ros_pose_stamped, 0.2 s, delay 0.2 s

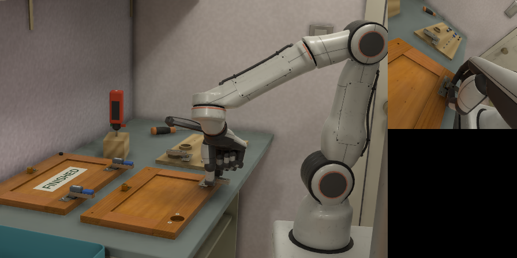R 355 -98 828, -1 -3 -100, -26 -96 3, 3, tips 25 48 154, 26 82 157, 9 64 89, -14 60 80, -31 59 73. Camera 274 1383 1391, 10 -96 -26, -99 -11 3
pose: {position: {x: 0.3549, y: -0.0981, z: 0.8277}, orientation: {x: 0.991, y: -0.132, z: -0.002, w: 0.015}}
gripper: {position: 0.0034}
thumb: {thumb_x: 0.0249, thumb_y: 0.0481, thumb_z: 0.1539}
index: {index_x: 0.0262, index_y: 0.0819, index_z: 0.1565}
middle: {middle_x: 0.0088, middle_y: 0.0636, middle_z: 0.0894}
ring: {ring_x: -0.0144, ring_y: 0.0602, ring_z: 0.0799}
little: {little_x: -0.0311, little_y: 0.0590, little_z: 0.0726}

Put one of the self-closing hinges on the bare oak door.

pose: {position: {x: 0.3557, y: -0.0987, z: 0.8255}, orientation: {x: 0.991, y: -0.130, z: -0.001, w: 0.015}}
gripper: {position: 0.0000}
thumb: {thumb_x: 0.0268, thumb_y: 0.0561, thumb_z: 0.1518}
index: {index_x: 0.0267, index_y: 0.0742, index_z: 0.1529}
middle: {middle_x: 0.0089, middle_y: 0.0643, middle_z: 0.0886}
ring: {ring_x: -0.0148, ring_y: 0.0604, ring_z: 0.0796}
little: {little_x: -0.0305, little_y: 0.0590, little_z: 0.0726}
